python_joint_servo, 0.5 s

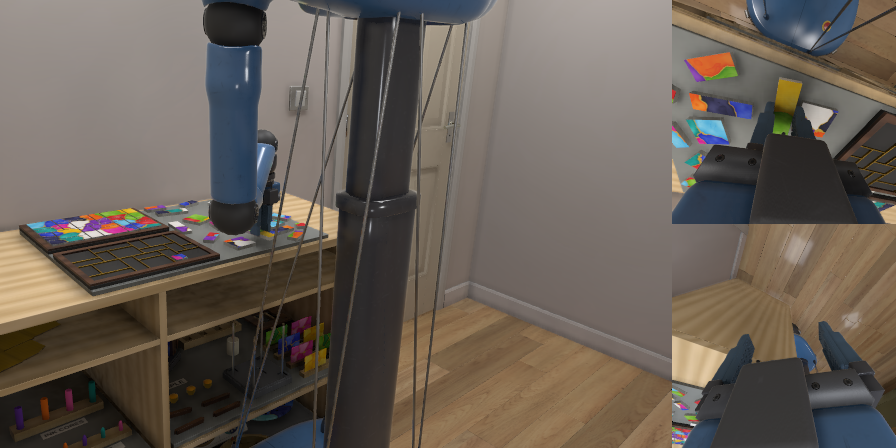R joints 52 30 84 0 -114 0, 403 -624 130, 0 0 -100, -78 -62 0, 94. L joints -47 -6 118 0 -112 -124, 290 -12 49, 0 0 -100, -15 99 0, 28. Torso joints 727. Base. Camera -867 860 532, 68 -67 -30, -69 -72 6
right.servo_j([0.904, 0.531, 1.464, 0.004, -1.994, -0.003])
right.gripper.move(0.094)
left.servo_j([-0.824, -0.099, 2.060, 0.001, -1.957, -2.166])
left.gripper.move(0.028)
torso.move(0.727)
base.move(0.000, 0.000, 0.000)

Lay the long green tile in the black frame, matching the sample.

left.servo_j([-0.624, -0.116, 2.115, 0.005, -2.000, -1.516])
left.gripper.move(0.022)
